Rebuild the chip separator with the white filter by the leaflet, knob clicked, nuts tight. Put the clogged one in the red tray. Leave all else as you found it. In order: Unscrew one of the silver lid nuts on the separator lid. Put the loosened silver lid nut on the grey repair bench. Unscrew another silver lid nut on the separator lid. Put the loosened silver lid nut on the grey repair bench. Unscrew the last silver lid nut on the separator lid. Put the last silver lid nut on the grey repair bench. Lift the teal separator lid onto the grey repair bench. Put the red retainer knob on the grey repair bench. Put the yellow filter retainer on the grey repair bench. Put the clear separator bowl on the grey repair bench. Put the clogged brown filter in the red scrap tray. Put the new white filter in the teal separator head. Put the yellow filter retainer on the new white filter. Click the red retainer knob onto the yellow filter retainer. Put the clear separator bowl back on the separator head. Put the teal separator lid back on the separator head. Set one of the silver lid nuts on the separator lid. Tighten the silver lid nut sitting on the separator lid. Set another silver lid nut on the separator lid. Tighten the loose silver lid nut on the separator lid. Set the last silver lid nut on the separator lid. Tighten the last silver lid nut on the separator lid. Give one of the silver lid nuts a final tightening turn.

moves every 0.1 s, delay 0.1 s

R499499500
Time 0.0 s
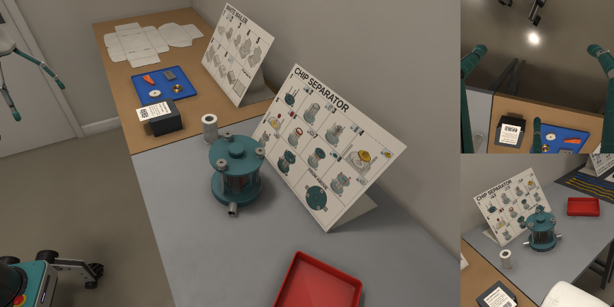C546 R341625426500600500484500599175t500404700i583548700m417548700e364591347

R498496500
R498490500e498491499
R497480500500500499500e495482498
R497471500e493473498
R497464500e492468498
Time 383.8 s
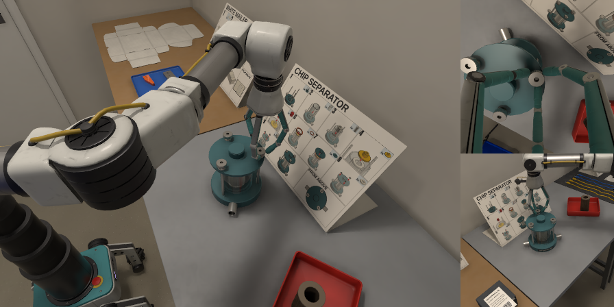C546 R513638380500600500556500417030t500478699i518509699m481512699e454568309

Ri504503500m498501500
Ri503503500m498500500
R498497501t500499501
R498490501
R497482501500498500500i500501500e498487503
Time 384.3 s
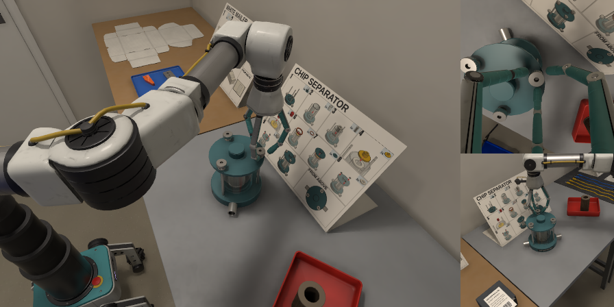C546 R513637380500600500556500417035t500476699i522511699m479512699e454568309

R495471503500488500500t500499500
R491465506500474500500
R480469515500458500500
R468480523500445500500
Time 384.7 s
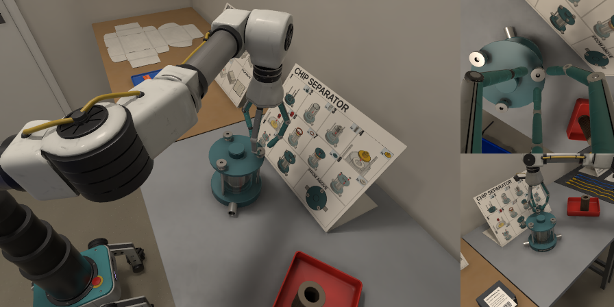C546 R512629381500600500568500427036t500475699i521512699m479512699e453563310

R460490530500437500500e500500505
R457496532500434500500e500500506
R458500532500433500500e500502507
R461504530500433500500e501504510
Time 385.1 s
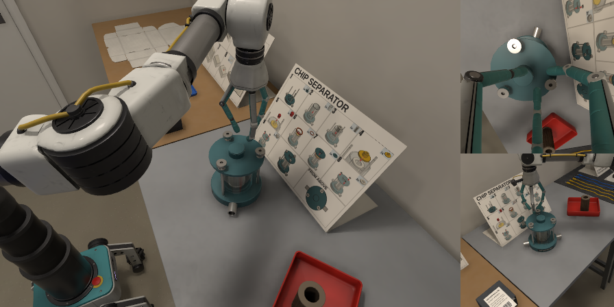C546 R501626390500600500599500484036t500475699i521512699m479512699e453562311

R470511522500432500500
R479515515500436500500
R489513507500453500500
R495507503500473500500
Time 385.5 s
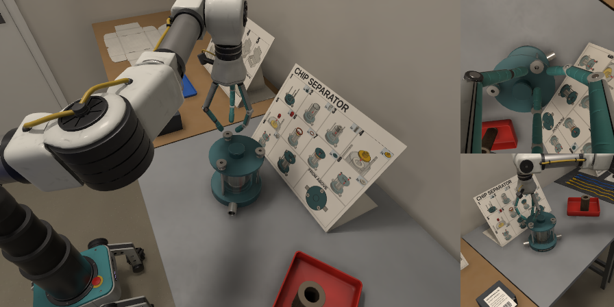C546 R492630397500600500582500558036t500475699i521512699m479512699e453565313

hold
hold
hold
hold
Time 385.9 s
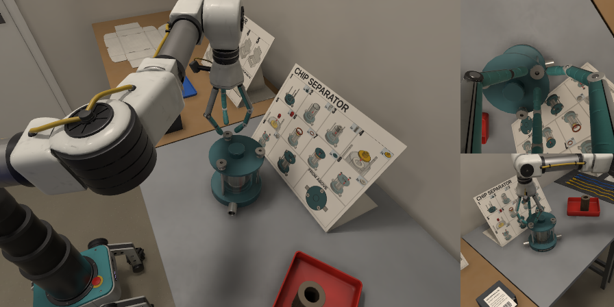C546 R492631397500600500575500566036t500475699i521512699m479512699e454566313

R498507501500499500500
R497514501500498500500
R497518501
R498516500500498500500
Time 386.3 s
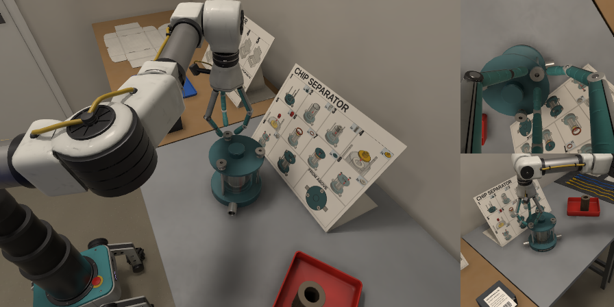C546 R491634397500600500574500567036t500475699i521512699m479512699e454568313

R498511500
hold
hold
hold
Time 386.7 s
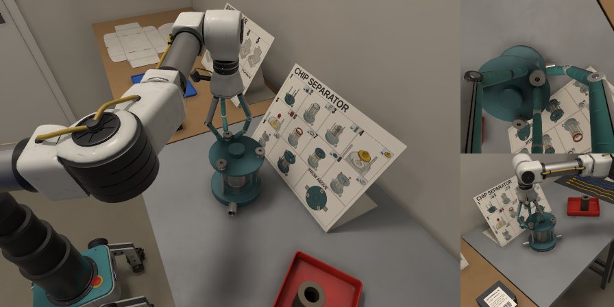C546 R491638397500600500574500568036t500475699i521512699m479512699e454570312

hold
Rt500505500i496498500m503498500
hold
Rt500505500i496498500m503498500
Rt500504500i496498500m503498500
Rt500502499i497498499
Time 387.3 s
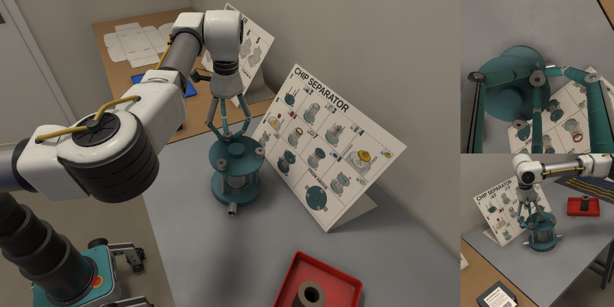C546 R491638397500600500574500568026t500481699i517510700m483510699e454570312

Rt500508497i489494496m510494497
Rt500514495i482489493m518490493
Rt500516495i479488492m520489492
R499498501500509500500m520489492e500497502
R499498501500524500500
R499498501500539500500
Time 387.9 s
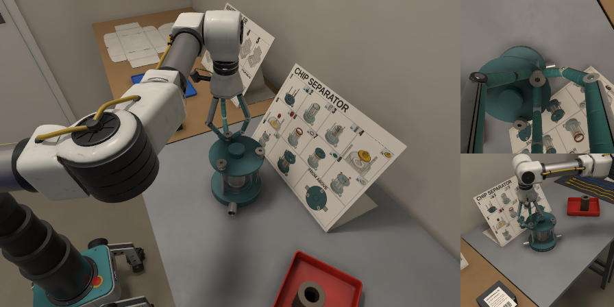C546 R491638397500600500582500557022t500483698i516508699m485510699e454569313

R499498501500548500500i479490492
R499498501500552500500e500496500
R499498501500553500500i478491492m518487492
R499498501500553499500t500516495i476491491m518486492
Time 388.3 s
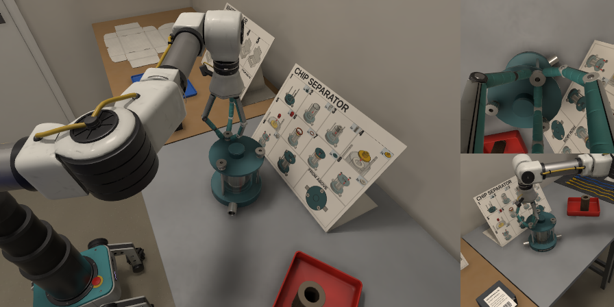C546 R491638397500600500599500513022t500483698i516507699m486510699e454568313

R499498501500553499500t500517494i475491490m520485491
R499498501500545500500
R499498501500530500500
Ri475492490m519484491
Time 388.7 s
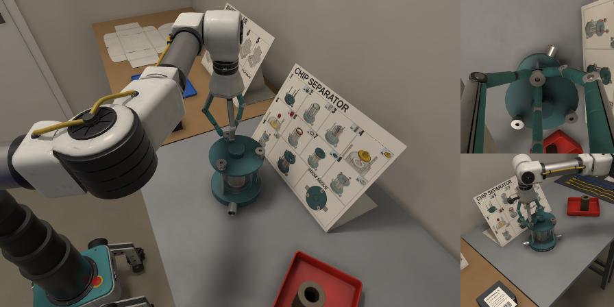C546 R491638397500600500593500465022t500483698i516507699m486510698e454568313

hold
hold
hold
Ri474492491
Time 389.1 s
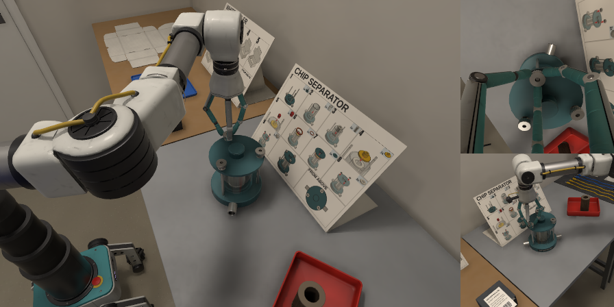C546 R491638397500600500592500460022t500483698i516507699m485510699e454568313

R499498500500506500500
R499498500500516500500e500497501
R499498500500526500500
R499498500500532500500i474493491m519483491
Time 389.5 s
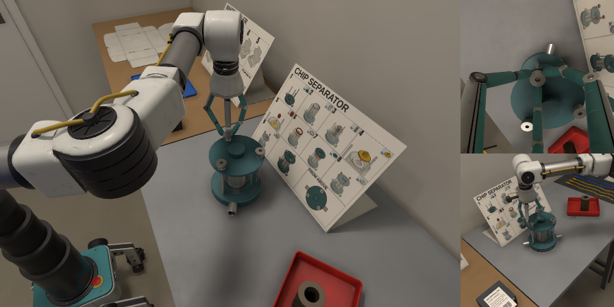C546 R491638397500600500586500449022t500483698i516508699m485510699e454567313

R499498500500529500500
R499498500500520500500
hold
hold
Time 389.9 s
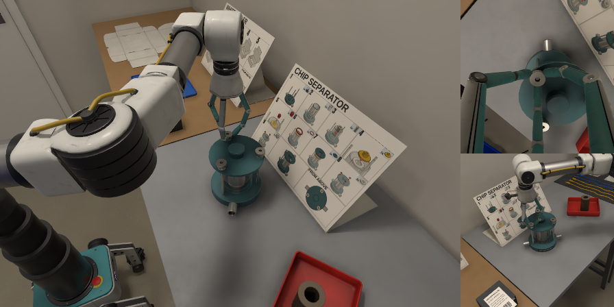C546 R491638397500600500570500429022t500483698i516508699m486509698e454567313

Ri473492490m518482491
R499498501
hold
R499498501500506499500
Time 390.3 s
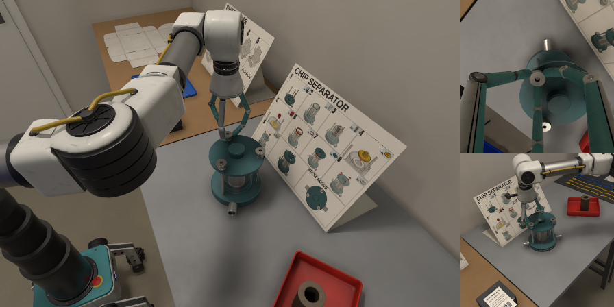C546 R491638397500600500570500428022t500483698i515509699m486509699e454567313

R499498501500517499500
R499498501500527500500
R499498500500534500500e500496502
R499498500500530500500i474492490m518481491
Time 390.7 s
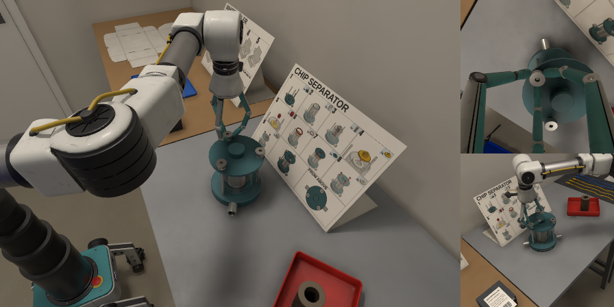C546 R491638397500600500553500415021t500483698i515508699m485511699e454566313

R498498500500520500500i475494491m518479490
Rm516477490
hold
Ri473497490m515476490
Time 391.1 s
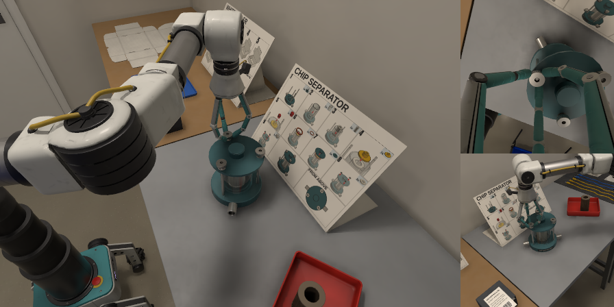C546 R491638397500600500538500407021t500483698i515506699m486511699e453565313

hold
Rm515475490
hold
Rt500512496i481495493m515486493
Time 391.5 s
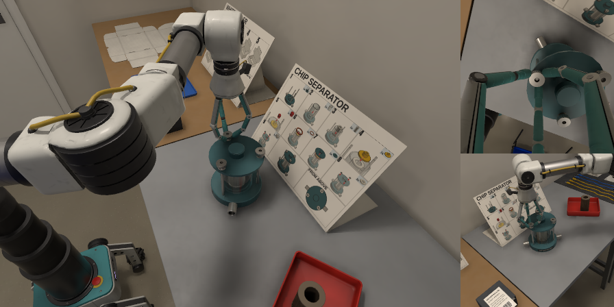C546 R491638397500600500538500407021t500483698i515507699m486511699e453565313

Rt500504499i493499498m504493498
Rt500499500i501500500m499500500
Rt500499500i501501500m498500500
Rt500499500i501501500m498501500
Rt500498500i501502500m498501500
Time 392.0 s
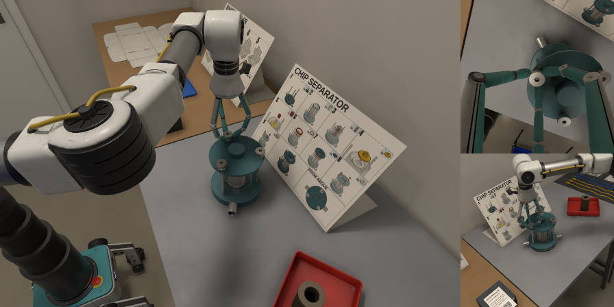C546 R491637397500600500537500407027t500480699i518508699m484513699e453565313

Rt500497500i502502500m497501500
hold
Rt500498500i503502500m497500500
Rt500498500i502502500
Ri502502500m498499500
Rt500499501
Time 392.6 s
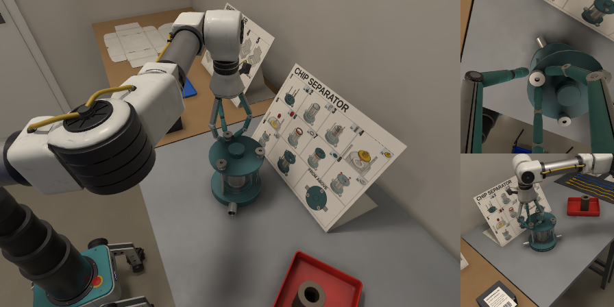C546 R491637397500600500537500407035t500476699i522512699m479513699e453565313

Rt500499501
hold
Ri500501500
Rm499500501
hold
R498497501t500497500i502502500m497501500
R498489500t500491500i507504501m493504500
R497479500t500486500i512507501m488507500
R491464497500498500500t500487500i512507500m488507500
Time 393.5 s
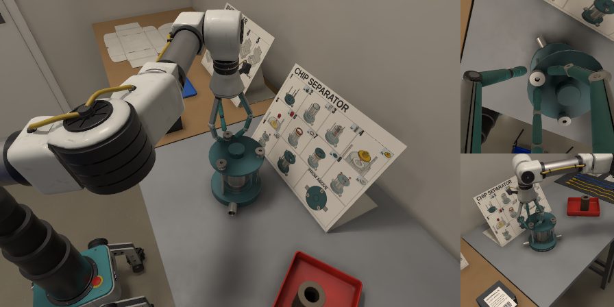C546 R491636397500600500537500407048t500469700i526515700m474515700e453564313

R482452494500494500500
R472445489499491500500
R466445486499488500500i501500500e493472481
R467451486499487500500e493476481
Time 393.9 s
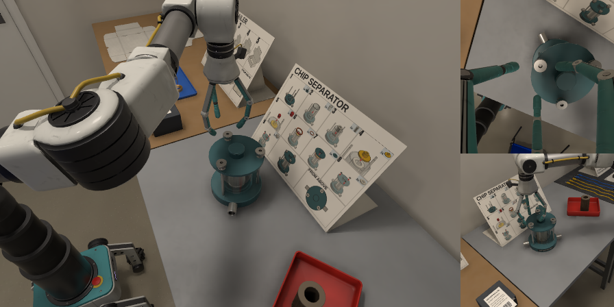C546 R486622395500600500543500409070t500459700i536521699m464521700e452557309

R471460488500487500500
R480474492
hold
R495494499499498501500
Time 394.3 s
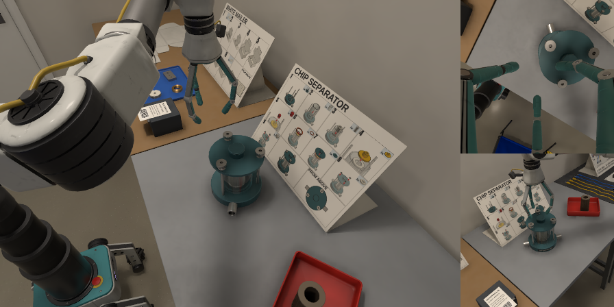C546 R478611391501600500553500415070t500459700i536521700m464521700e450552304

hold
hold
hold
hold
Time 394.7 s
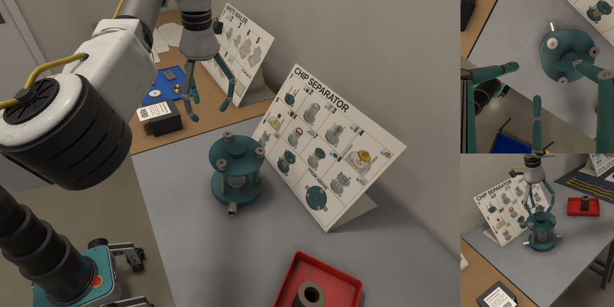C546 R478610391500600500554500416070t500459700i536521700m464521700e450552305

hold
hold
hold
hold
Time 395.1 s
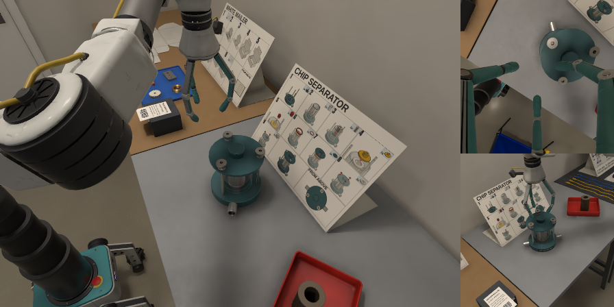C546 R478610391500600500554500416070t500459700i536521700m464521700e450552305

hold
hold
hold
hold
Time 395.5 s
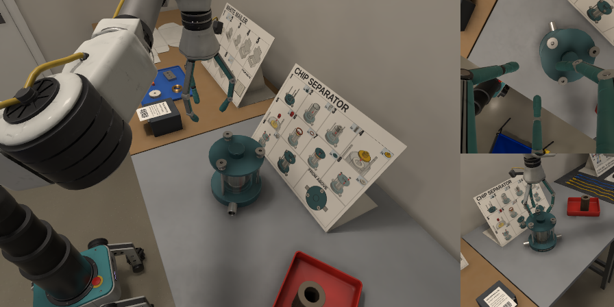C546 R478610391500600500554500416070t500459700i536521700m464521700e450552305

done
